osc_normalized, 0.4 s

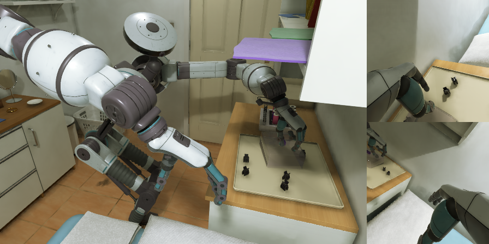R 472 -684 290, 0 0 -100, 100 0 0, 119, tips 21 -14 152, 30 130 154, 6 130 155. L 806 -170 135, 2 -2 -100, -81 58 -3, 17, tips 21 -32 153, 23 -84 155, 9 -54 93. Base. Camera 551 -1133 701, -18 87 -45, 98 20 0

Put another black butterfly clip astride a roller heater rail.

[0.000, 0.000, 0.000, 0.000, 0.000, 0.000, -1.00, 0.000, 0.000, 0.000, 0.000, 0.000, 0.000, 0.000, 0.000, 0.000, 0.020, -0.316, -0.147, 0.036, 0.026, -0.085, 0.72, 0.000, 0.000, 0.000, 0.000, 0.000, 0.000, 0.000, 0.000, 0.000, 0.000, 0.000, 0.000]
